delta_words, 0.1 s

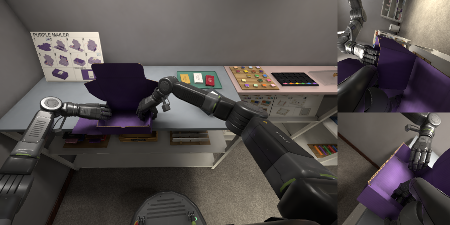R -101 527 395, 0 100 0, -100 0 -9, 36, tips 15 24 123, 21 74 125, 4 75 125, -13 71 122, -27 73 109. L -326 539 415, 27 80 54, -96 17 23, 0, tips 18 -43 123, 24 -55 126, 4 -54 125, -12 -53 121, -29 -53 110. Base. Head -5 47. Camera 1340, 0 77 63, 100 -1 0

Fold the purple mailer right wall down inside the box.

R right 1 down 2 tipright 3 close 11t501508499i500495500m500497500r500498500l500498500 L left 2 down 18 near 1 tipnear 1 tipleft 1t501475487i496517492m500507497r500502499l502503499 B500500500
